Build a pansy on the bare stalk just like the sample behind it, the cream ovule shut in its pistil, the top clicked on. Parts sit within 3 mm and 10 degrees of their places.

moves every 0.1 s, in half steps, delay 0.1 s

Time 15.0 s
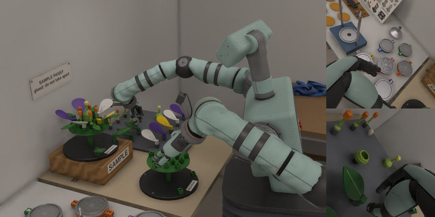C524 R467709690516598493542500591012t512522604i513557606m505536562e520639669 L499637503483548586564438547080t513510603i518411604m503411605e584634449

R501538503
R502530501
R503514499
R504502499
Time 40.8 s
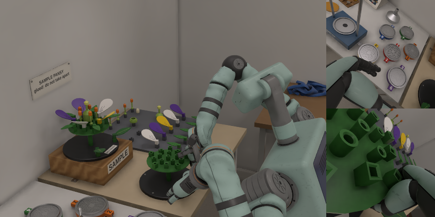C524 R522714601511599506474497597002t513528605i514549606m505537557e561623619 L509658490505548588573438529080t513510603i518411604m503411605e552681423

R502514501
R501512503
R499510502499502497500e490516505
Re491512501
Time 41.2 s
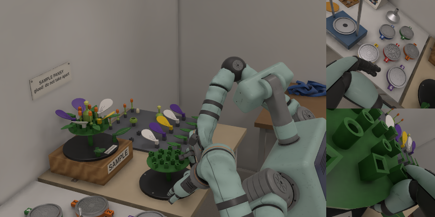C524 R523716602509599505474498597002t514528605i514548606m505537557e561624620 L509658491505548588573438529080t513510603i518411604m503411605e552681423

R500504500501500496500
hold
R499494502
R499482502
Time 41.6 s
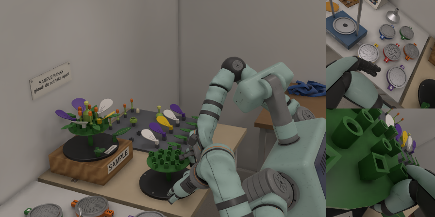C524 R523715602509599504474498597002t513528605i514548606m505537557e561624620 L509658491505548588573438529080t513510603i518411604m503411605e552681423

R498474499
R500472500
R504480501
hold
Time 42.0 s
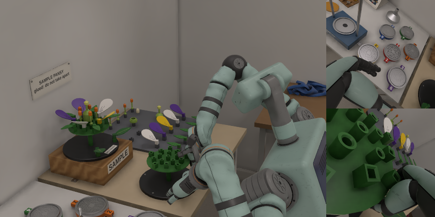C524 R522711602511599505474498597002t513528605i514548606m505537557e563621620 L509658490505548588573438529080t513510603i518411604m503411605e552681423

hold
hold
R502504501501502498500
R502512501
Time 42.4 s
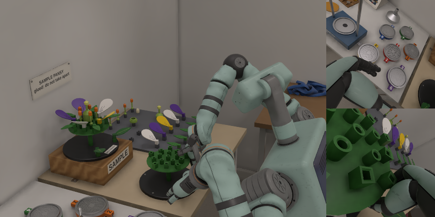C524 R522712602512599505475498597002t513528605i514548606m505537557e562622619 L509658491505548588573438529080t513510603i518411604m503411605e552681423

R503514499501502498500
R502516501500502500500
R501516503
R501516503e487518506
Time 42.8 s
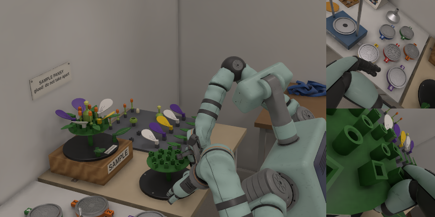C524 R522714601511599505476497597002t513528605i514548606m505537557e561623619 L509657490505548588573438529080t513510603i518411604m503411605e552681423

R501516503
hold
hold
hold
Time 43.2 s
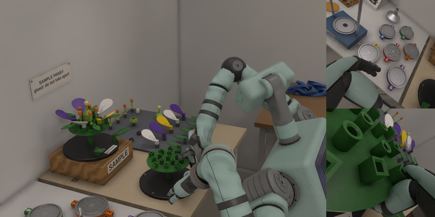C524 R522715601510599505476498597002t513528605i514548606m505537557e560624620 L509658490505548588573438529080t513510603i518411604m503411605e552681423

R499500502
R499490502
R499482502
R500476500
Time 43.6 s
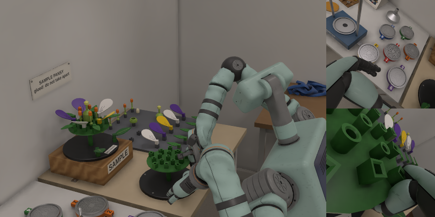C524 R522714602511599505476498597002t513528605i514548606m505537557e561623620 L509658491505548588573438529080t513510603i518411604m503411605e552681423

R502482501
hold
hold
hold
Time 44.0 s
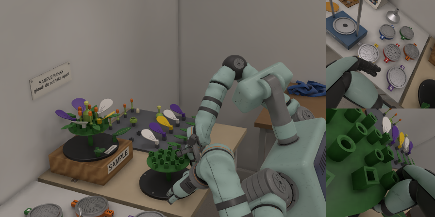C524 R522712602512599506476497597002t513528605i514548606m505537557e562622619 L509658491505548588573438529080t513510603i518411604m503411605e552681423

R504500501
R506504502
R506508502499500504500
R504508501497500509500
R504508501496500511500e504490489
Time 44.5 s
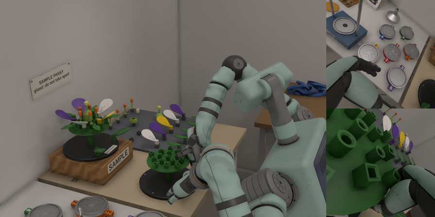C524 R522713602510599505476497597002t513528605i514548606m505537557e562623620 L509658490505548588573438529080t513510603i518411604m503411605e552681423

R504506501495500513500e509478469
R504504499497500514500e512474462
R504506499498500512500e511478459
R504506501497500508500e505486468
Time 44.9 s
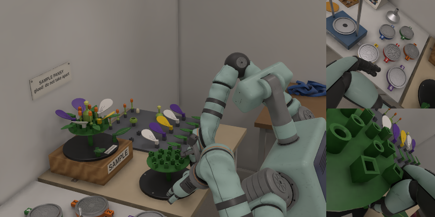C524 R523715602500600502476498597002t513528605i514548606m505537557e565617612 L509658490505548588573438529080t513510603i518411604m503411605e552681423

R503504503499500504500e500494481
hold
hold
hold
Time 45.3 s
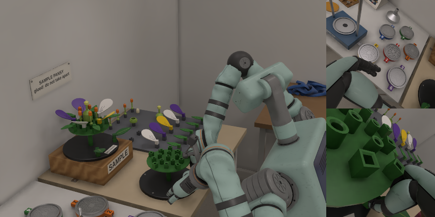C524 R523716602497600502476498597002t513528605i514548606m505537557e565616609 L509658490505548588573438529080t513510603i518411604m503411605e552681423

R502500501499500502500t499502499i500498499
Rt500501500i500501500
Rt500499500
Rt500498500i500502500
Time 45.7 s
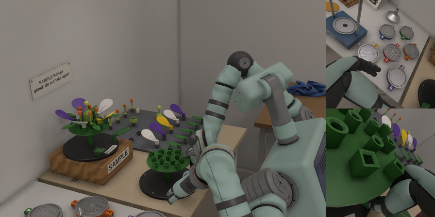C524 R522716602497600501476498597003t513527605i514549606m505537557e565616609 L509658491505548588573438529080t513510603i518411604m503411605e552681423

Rt500498500i500502500
Rt500497500i499503500
Rt500494500i499508500m500500502
Rt500496500i499507500
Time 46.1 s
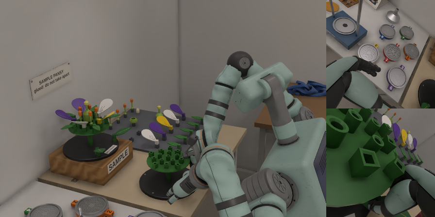C524 R522717602497600501476498597007t513524605i513552606m505537557e565616609 L509658491505548588573438529080t513510603i518411604m503411605e552681423

Rt500498500
Rm500500502
hold
Rm500500502
R502484501m500500502
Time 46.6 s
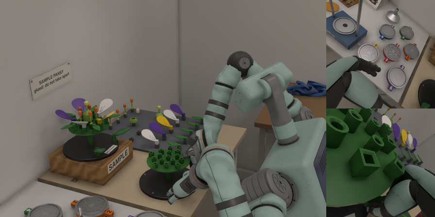C524 R522717602497600501476498597014t513521605i513558606m505536560e565616609 L509658491505548588573438529080t513510603i518411604m503411605e552681423

R502464501i500499500
R504450518501504498500e522490540
R504440553501512492500e528498576
R503450586500520487500e526512588
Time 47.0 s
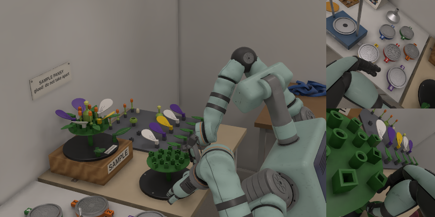C524 R523707607499600502480498598013t513521605i513557606m505536562e571613618 L509658490505547588573438529080t513510603i518411604m503411605e552681423

R505468608501526485500e520524590
R506480619501530485500e517528576
R505488621502530484500e513536571
R505494621502530484500e507540562
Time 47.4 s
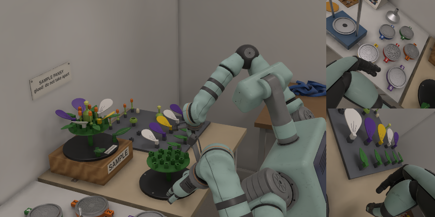C524 R524702632512599500502500600013t513521605i513557606m505536562e576619637 L509658491505548588573438529080t513510603i518411604m503411605e552681423

R504498623499530485500e504538548
R505500621499528485500e501548549
R507506622499530485500e494552545
R507512622497530484500e485550531
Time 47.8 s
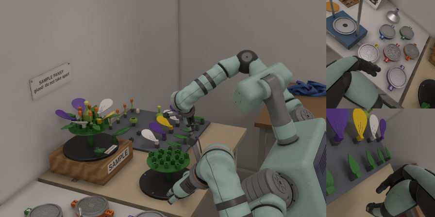C524 R525702659523597494525500597013t513521605i513557606m505536562e577628648 L509658491505548588573438529080t513510603i518411604m503411605e552681423

R507516617497528486500e478562530
R503524597498522489500e477564523
R503530567498514493500e477556517
R502524535501508496500e485542512
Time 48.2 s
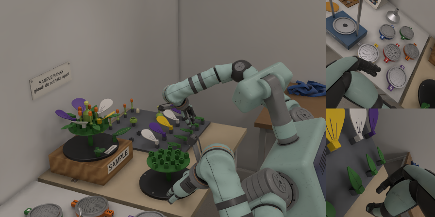C524 R526707680531594485541501591013t513521605i513557606m505536562e574640654 L509658491505548588573438529080t513510603i518411604m503411605e552681423

R502508511
R502500501
hold
hold
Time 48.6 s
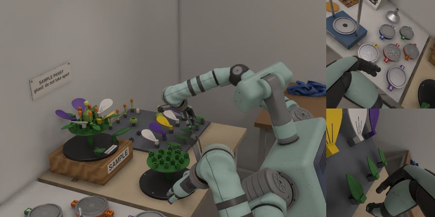C524 R526709681531594486542500591013t513521605i513557606m505536562e573642654 L509658491505548588573438529080t513510603i518411604m503411605e552681423

R502498501
R502500501
R503514499
R501528496
R501532496
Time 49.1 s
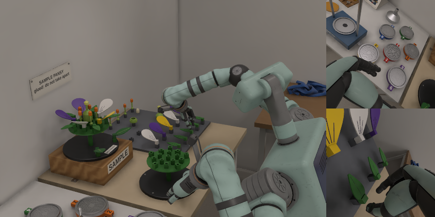C524 R526712681531594486542500591013t513521605i513557606m505536562e572644655 L509658491505548588573438529080t513510603i518411604m503411605e552681423

R503526499
R502514501
hold
hold
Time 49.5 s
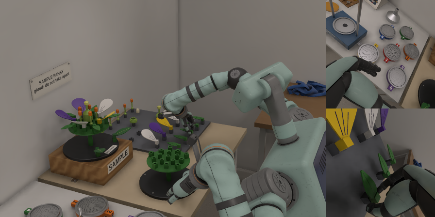C524 R526717681531594486542500591013t513521605i513557606m505536562e571646655 L509658491505548588573438529080t513510603i518411604m503411605e552681423

hold
Rt500506500i500494500
hold
Ri501494500
Rt500505500i501493500
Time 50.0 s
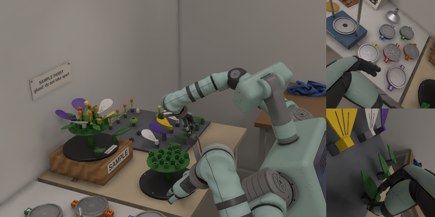C524 R526717681531594486542500591006t513526605i513552606m505536562e571646655 L509658491505548588573438529080t513510603i518411604m503411605e552681423

Rt500505500i501494500
Rt500501499i500497499
Rt500505498i501494497m500500499
Ri501495498m500500498
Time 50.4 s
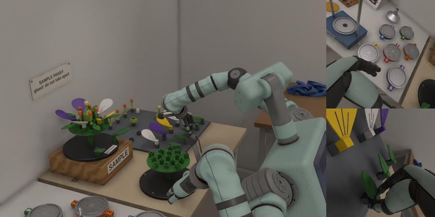C524 R526717681531594486542500591003t513527605i513550606m505536562e571646655 L509658491505548588573438529080t513510603i518411604m503411605e552681423

R503490499m500500497
R503476499t500504499
R503456497
R502434494499496502500m500500498
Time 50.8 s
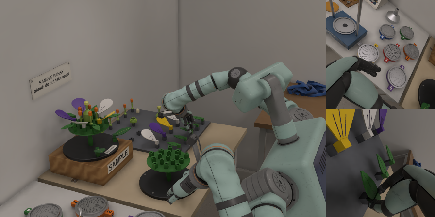C524 R526713681531594486542500591003t513528604i514550606m506537559e572644654 L509658491505548588573438529080t513510603i518411604m503411605e552681423

R498422476500482500500
R494416447500464500500
R490422422500448500500
R487436406500436500500
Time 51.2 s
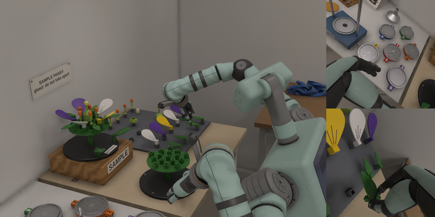C524 R524695670533594495517500599003t513528604i514549606m506537557e578632652 L509658491505548588573438529080t513510603i518411604m503411605e552681423

R485452399500432500500
R484464398497430501500
R484470398497430501500
R485476399497430501500e501502503
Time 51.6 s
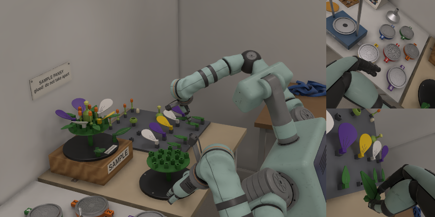C524 R520687651531595510470500595003t513528604i514549606m506537557e583626650 L509658491505548588573438529080t513510603i518411604m503411605e552681423

R488480398497430501500e496510505
R488486398497428501500
R487488400498428499500
R487490400498430499500
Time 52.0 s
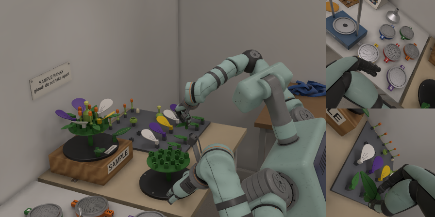C524 R517683629521595525425499566003t513528604i514549606m506537557e581628651 L509658491505548588573438529080t513510603i518411604m503411605e552681423

R487494400496430501500
R487498400496430501500
R487500400496428501500
R487502402496428499500
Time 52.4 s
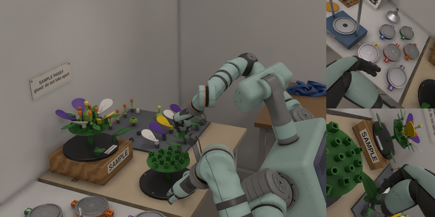C524 R513682607505595532402500518003t513528604i514549606m506537557e576632650 L509658491505548588573438529080t513510603i518411604m503411605e552681423

R486508403496430499500
R487514406496432501500
R491520420496442501500
R493524442496458499500t501504499
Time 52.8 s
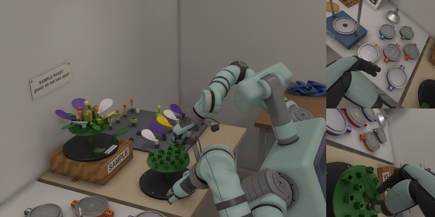C524 R509685585490595529406500466003t513528604i514549606m506537557e567641648 L509658491505548588573438529080t513510603i518411604m503411605e552681423

R497520467498476499500
R500508487497490501500
hold
hold
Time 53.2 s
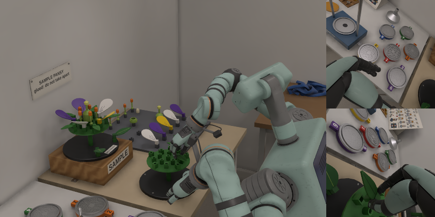C524 R508688579485595526413500452003t513527604i514549606m506537557e564645647 L509658491505548588573438529080t513510603i518411604m503411605e552681423

R501506504499502502500
R500514506499502504500
R501516504
R502518501
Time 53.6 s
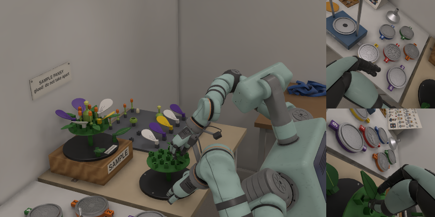C524 R508690580484595526412498452003t513527604i514549606m506537557e564647648 L509658491505548588573438529080t513510603i518411604m503411605e552681423

R503518499
R502516501
R504508501
R504500501
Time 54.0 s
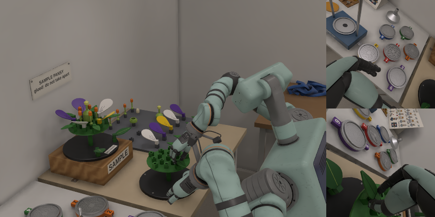C524 R508695580484595526412498452003t513527604i514549606m506537557e563649649 L509658491505548588573438529080t513510603i518411604m503411605e552681423

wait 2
Rt500502499i500498499
Rt500499500i500499500
Ri500501500
Rt500498500i500502500
Rt500498500i500502500
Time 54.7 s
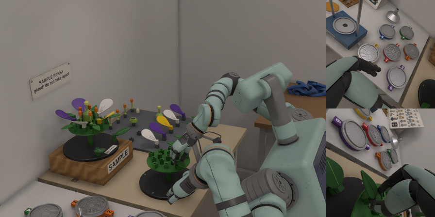C524 R508695580484595526412498452005t513526604i513551606m506537557e563649649 L509658491505548588573438529080t513510603i518411604m503411605e552681423

Rt500497500i500503500
Rt500495500i499506500m500500502
Rt500497500
Rt500498500
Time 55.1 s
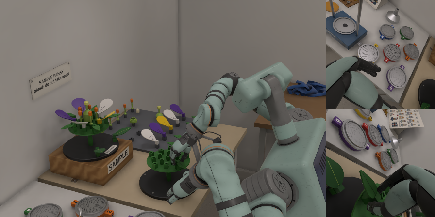C524 R508695580484595526412498452012t513522604i513556606m506537559e563649649 L509658491505548588573438529080t513510603i518411604m503411605e552681423

Rm500500502
hold
Rm500500502
Rm500500502
hold
R502486501
R502466501
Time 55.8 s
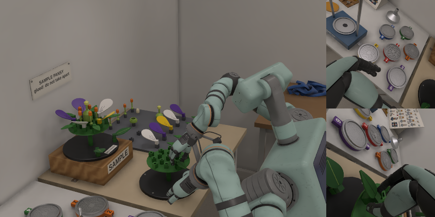C524 R508694580484595526412498452013t513522604i513558606m506536562e564649649 L509658491505548588573438529080t513510603i518411604m503411605e552681423

R507452517500512500500
R512448549502530501500
R518454579502548501500
R522470599500560500500
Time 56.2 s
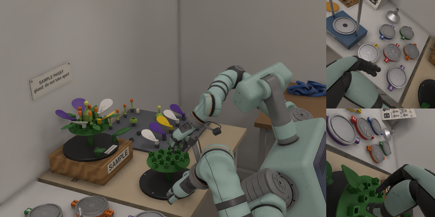C524 R510684590490595529404498472013t513521604i513558606m506536562e570640651 L509658490505548588573438529080t513510603i518411604m503411605e552681423

R524484611503568499500
R525490613503570499500
R525492613503570499500
R524496615503572499500
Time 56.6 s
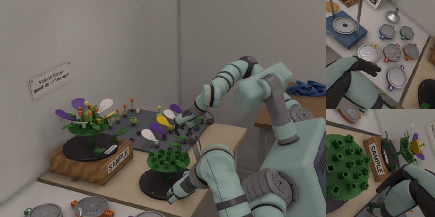C524 R515682614506595530403499523013t513521604i513558606m506536562e582633655 L509658491505548588573438529080t513510603i518411604m503411605e552681423

R524500615503572499500
R524504615503572499500
R525506618503570499500
R525508618503570499500
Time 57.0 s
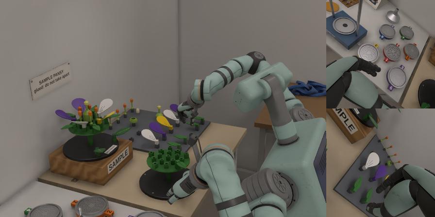C524 R521683639522595523429500570013t513521604i513558606m506536562e589631657 L509658491505548588573438529080t513510603i518411604m503411605e552681423

R525512618503570499500
R524516615503570497500
R524520615501570496500
R526524616501568498500
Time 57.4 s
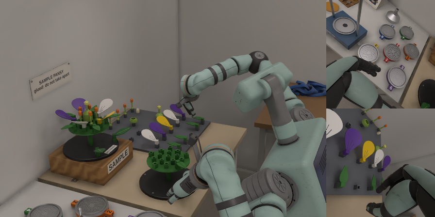C524 R526687664533594508475501597013t513521604i513558606m506536562e590631658 L509658491505548588573438529080t513510603i518411604m503411605e552681423

R527532614503566499500
R526540609503566499500
R525550601503560499500
R523562589503552499500
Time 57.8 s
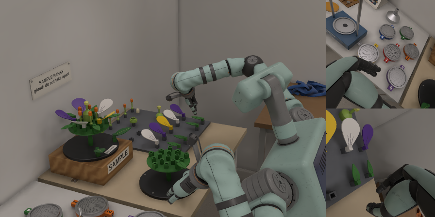C524 R532698690533594489529501596013t513521604i513558606m506536562e584638659 L509658491505548588573438529080t513510603i518411604m503411605e552681423

R519564566502538501500
R510556538502522501500
R507538515
R505516504502502501500
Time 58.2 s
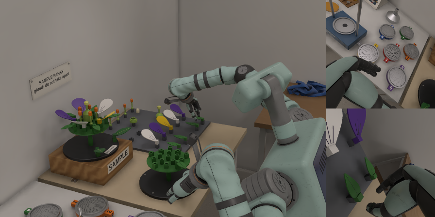C524 R533708697531594485542501591013t513521604i513558606m506536562e579646660 L509658491505548588573438529080t513510603i518411604m503411605e552681423

hold
hold
hold
hold
R501514496
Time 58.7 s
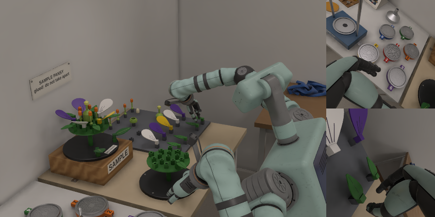C524 R533709697531594485543500591013t513521604i513558606m506536562e579646660 L509658491505548588573438529080t513510603i518411604m503411605e552681423

R499532496
R501534498
R503528499
R503514499
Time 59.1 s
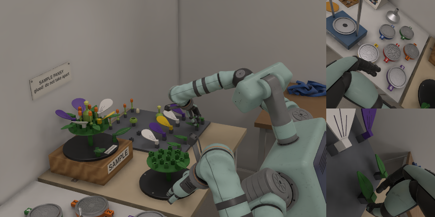C524 R533716697531594485542500591013t513521604i513558606m506536562e578650661 L509658491505548588573438529080t513510603i518411604m503411605e552681423

hold
hold
Rt500503500i500495499
Rt500505500i501493499
hold
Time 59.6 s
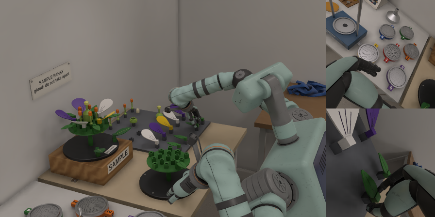C524 R533717697531594485542500591010t513523604i513555605m506536562e578650661 L509658491505548588573438529080t513510603i518411604m503411605e552681423

Rt500504500i500496500
Rt500504500i500497500
Rt500504500i500496500
Rt500501500i500499500
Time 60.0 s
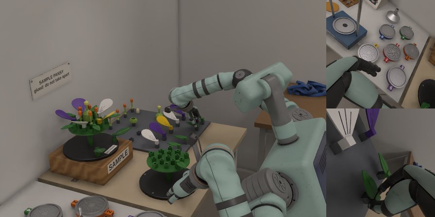C524 R533717697531594485542500591004t513527605i513551605m506536562e578650661 L509658491505548588573438529080t513510603i518411604m503411605e552681423

Rt500503499i501496499m500500499
R503496499m500500498
R503484499t500505499i501494499m500500497
R503466499500498500500
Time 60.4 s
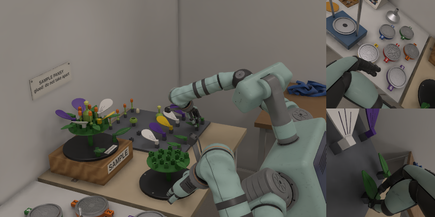C524 R533716697531594485542500591003t513528604i513550606m506537561e578649661 L509658491505548588573438529080t513510603i518411604m503411605e552681423

R499444496500494500500m500500497
R493428489500488500500
R475420470500466500500
R456422450502444501500
